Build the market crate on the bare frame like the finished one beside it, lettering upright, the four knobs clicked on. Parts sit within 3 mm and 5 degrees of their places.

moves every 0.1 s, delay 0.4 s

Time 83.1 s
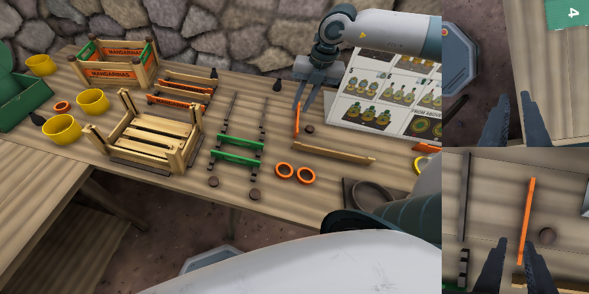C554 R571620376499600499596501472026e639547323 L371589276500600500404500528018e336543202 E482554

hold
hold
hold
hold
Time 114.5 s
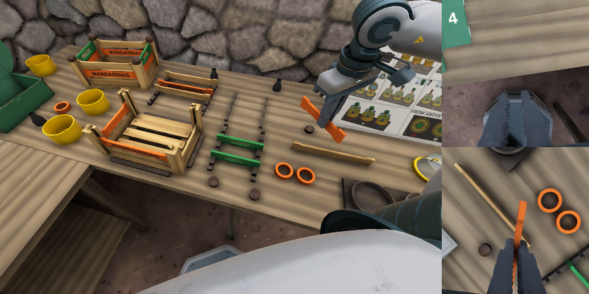C554 R566601343511599503407511465007e641546321 L370589276500600500528500596018e336544201 E482554

R420492499500517499500
R420493500501517499500e415484541
R420492500501516499500
R420492500501516499500
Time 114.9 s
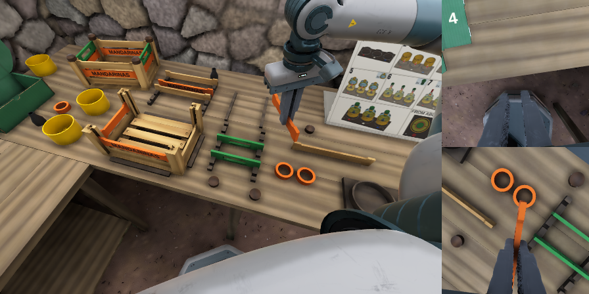C554 R539599343514599500402513485007e614541345 L370589276500600500528500596018e336544201 E482554

R420492499500515500500
R420493499500514500500
R421495500500513500500
R425499500500512500500
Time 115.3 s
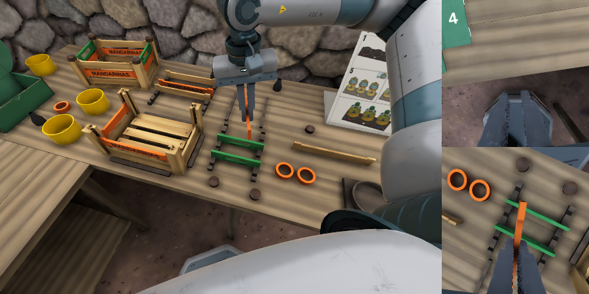C554 R512596344516599497401516504007e585535358 L371589276500600500528500596018e336544201 E482554

R437508500500510500500
R452518500500507500500
R472521500501505500500
R488520500
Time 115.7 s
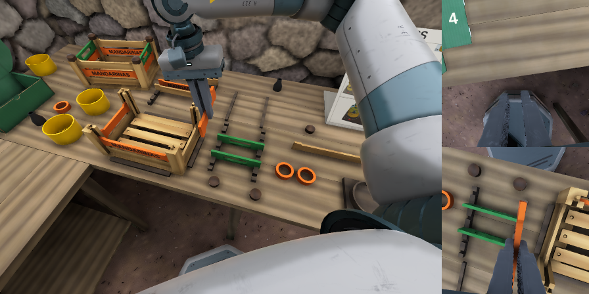C554 R485595344516598494404517520007e557533361 L371589276500600500528500596018e337544201 E482554

R498512500
R502505500500500501500
R502501500
hold
